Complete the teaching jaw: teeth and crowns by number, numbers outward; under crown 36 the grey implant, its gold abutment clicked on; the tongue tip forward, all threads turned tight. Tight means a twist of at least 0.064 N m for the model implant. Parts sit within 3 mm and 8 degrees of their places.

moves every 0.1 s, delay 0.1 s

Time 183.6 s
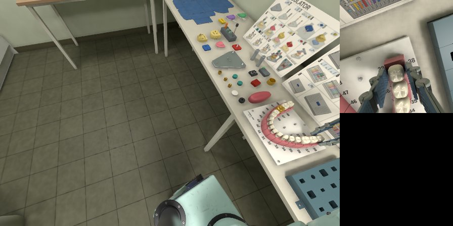C561 R659636296499600499521500402036e595522255

R500477500
R500473501500500500524
R496478506
R491486515500499500500
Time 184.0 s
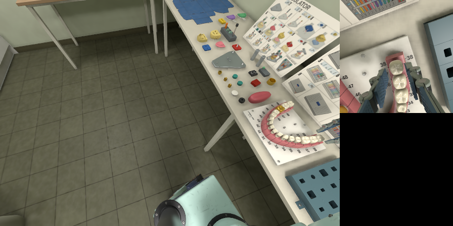C561 R659627296499600500521500402036e593519253

R483493530
R475496542500499500500
R471499549500498500500
R469501551500498500500
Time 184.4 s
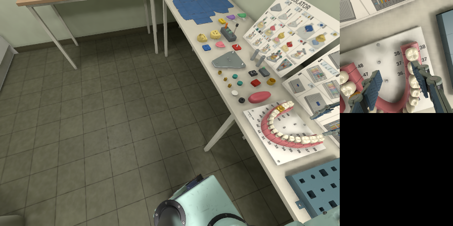C561 R652623307500600500522500402059e589519257

R469501551500498500500
R470500551500498500500
R471501550
R470503550501498500500
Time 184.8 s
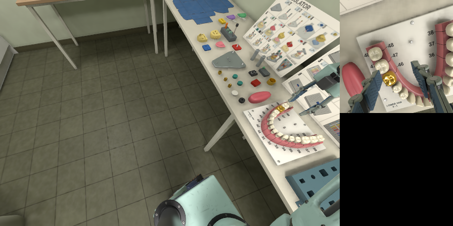C561 R639623329500600499525499403059e585523267

R470505550
R472507546501498500500
R480510535
R488511521
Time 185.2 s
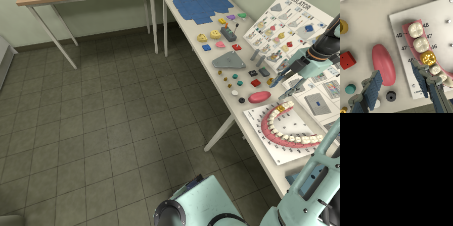C561 R626625350500600499527499404059e581533279

R495507509
hold
hold
hold
